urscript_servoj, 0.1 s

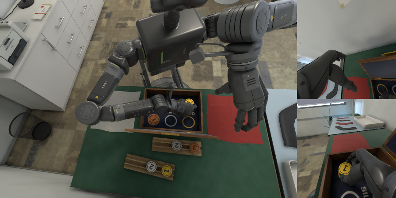R joints 96 48 -106 134 64 -27 67, 317 9 53, -42 48 -77, 76 66 0, 27, tips 14 18 124, 15 76 126, 6 45 63, -11 43 56, -22 41 51. L joints 141 13 -85 78 92 -97 66, 505 -5 412, 0 0 -100, -100 0 0, 96, tips 15 12 123, 21 -106 124, 4 -106 125, -13 -107 122, -28 -104 102. Torso joints 173. Base. Camera 604 -224 835, -45 3 -89, 30 95 -11
servoj([1.6756, 0.8457, -1.8476, 2.3324, 1.1227, -0.4653, 1.1689]) # right
rq_move(182) # right
set_thumb([0.014, 0.018, 0.124]) # right
set_index([0.015, 0.076, 0.126]) # right
set_middle([0.006, 0.045, 0.063]) # right
set_ring([-0.011, 0.043, 0.056]) # right
set_little([-0.022, 0.041, 0.051]) # right
servoj([2.4575, 0.2250, -1.4794, 1.3658, 1.6089, -1.6870, 1.1467]) # left
rq_move(0) # left
set_thumb([0.015, 0.012, 0.123]) # left
set_index([0.021, -0.106, 0.124]) # left
set_middle([0.004, -0.106, 0.125]) # left
set_ring([-0.013, -0.107, 0.122]) # left
set_little([-0.028, -0.104, 0.102]) # left
set_torso([0.173])
set_base([0.000, 0.000, 0.0000])

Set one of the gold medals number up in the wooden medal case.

servoj([1.6669, 0.8453, -1.8455, 2.3320, 1.1078, -0.4676, 1.1746]) # right
rq_move(223) # right
set_thumb([0.016, 0.036, 0.121]) # right
set_index([0.017, 0.058, 0.122]) # right
set_base([0.000, 0.000, 0.0001])
